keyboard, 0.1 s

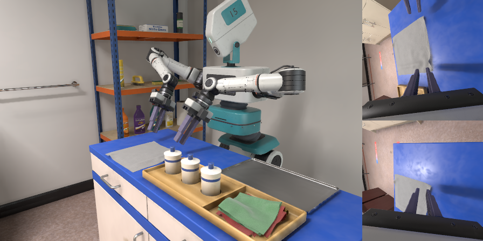R -139 338 1206, -33 84 -43, 68 52 52, 23. L -10 337 1032, -54 83 -15, 68 53 51, 23. Base. Camera 404, 0 24 97, 100 1 0

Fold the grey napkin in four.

R> a4 r7 s4 i2 l2 z4 L> a4 r7 s2 i2 q1 l2 z5
